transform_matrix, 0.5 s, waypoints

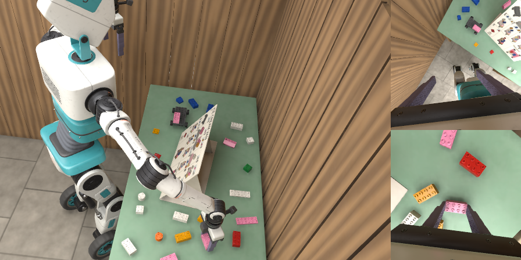R 221 -706 758, 0 1 -100, -29 -96 -1, 62. L 272 138 1195, 0 0 -100, 0 -100 0, 128. Base. Camera -354 -1126 2182, 47 49 -74, 79 -60 11
right matrix: 0.956 -0.295 -0.002 0.221 -0.295 -0.956 0.006 -0.706 -0.004 -0.005 -1.000 0.758; gripper: 0.062
left matrix: 1.000 0.001 0.000 0.272 0.001 -1.000 -0.002 0.138 0.000 0.002 -1.000 1.195; gripper: 0.128
base: 0.000 0.000 0.000

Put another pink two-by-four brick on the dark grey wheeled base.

right matrix: 0.988 -0.152 0.000 0.229 -0.152 -0.988 0.003 -0.691 -0.001 -0.003 -1.000 0.837; gripper: 0.052
